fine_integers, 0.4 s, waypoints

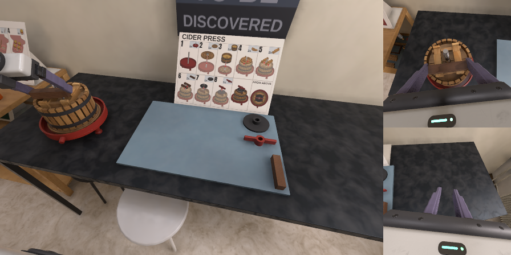R 458 -473 199, 64 -21 -74, -30 -95 0, 34. L 505 559 193, 56 18 -81, 30 -95 0, 109. Base. Head 12 46. Camera 149 17 494, 68 14 -72, 21 -98 0
45833,-47306,19898,27991,-4351,10707,3436,50473,55858,19258,-28661,-4396,-9343,10875,0,0,0,2087,8018

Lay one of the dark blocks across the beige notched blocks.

45851,-47302,19903,27991,-4352,10708,3436,50687,55590,18906,-28666,-4396,-9337,9898,0,2,-1,2066,8021
